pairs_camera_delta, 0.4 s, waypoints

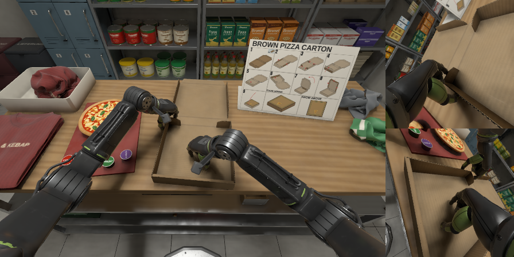R 19 118 641, 0 66 75, -65 -57 50, 35, tips 15 12 124, 15 82 124, 6 44 74, -10 40 66, -21 39 60. L -101 -24 739, -7 60 79, -64 58 -50, 35, tips 15 -13 124, 15 -81 125, 7 -44 74, -10 -41 65, -21 -39 59. Base. Head 0 49. Camera 577, 0 -66 -75

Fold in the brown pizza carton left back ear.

R: position x=+0 y=+3 z=+3 rotation rx=+0.2 ry=+0.0 rz=+0.2 grip=-6 thumb thumb_x=+1 thumb_y=+5 thumb_z=+0 index index_x=+0 index_y=-1 index_z=+1 middle middle_x=+0 middle_y=+0 middle_z=+0 ring ring_x=+0 ring_y=+0 ring_z=+0 little little_x=+0 little_y=+0 little_z=+0 | L: position x=-9 y=-6 z=+2 rotation rx=-1.6 ry=-6.2 rz=-9.9 grip=-1 thumb thumb_x=+0 thumb_y=+1 thumb_z=+0 index index_x=+0 index_y=+0 index_z=+0 ring ring_x=+0 ring_y=+0 ring_z=+0 little little_x=+0 little_y=+0 little_z=+0 | base forward=+0 left=+0 turn_left=+0.0 | head pan=+0.1 tilt=-0.1
